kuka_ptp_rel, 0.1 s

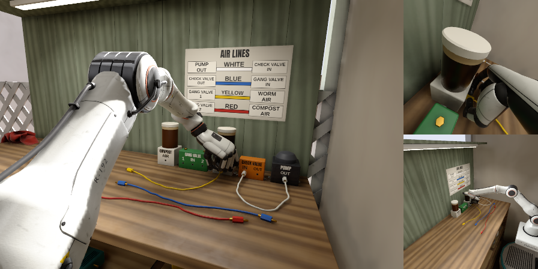R joints -9 41 65 -65 84 91, 805 -21 18, 24 1 -97, 2 -100 0, 0, tips 26 51 155, 30 79 158, 9 65 89, -15 62 79, -32 59 72. Torso joints 376. Base. Camera 1 -210 329, 93 32 -19, 34 -94 4

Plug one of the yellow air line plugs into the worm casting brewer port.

PTP_REL {A1 0.02, A2 -0.15, A3 0.04, A4 -0.01, A5 0.09, A6 -0.13}
GRIP(1.6)
SET_index({index_x -0.3, index_y 1.1, index_z -0.3})
